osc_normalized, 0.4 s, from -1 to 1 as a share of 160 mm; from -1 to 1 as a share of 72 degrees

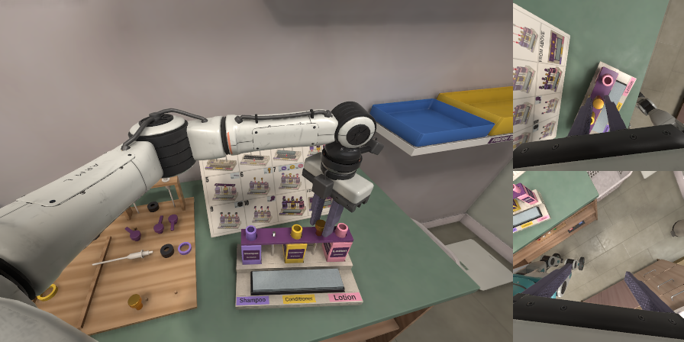R 297 -412 386, 0 0 -100, 0 -100 0, 128. L 513 45 160, 1 0 -100, -49 -87 -1, 29. Base. Head 26 38. Camera 148 38 581, 71 34 -62, 44 -90 0

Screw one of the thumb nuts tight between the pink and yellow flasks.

[0.000, 0.000, 0.000, 0.000, 0.000, 0.000, -1.00, -0.001, 0.000, -0.001, 0.000, 0.001, 0.638, 0.55, 0.000, 0.000, 0.000, 0.000, 0.000]
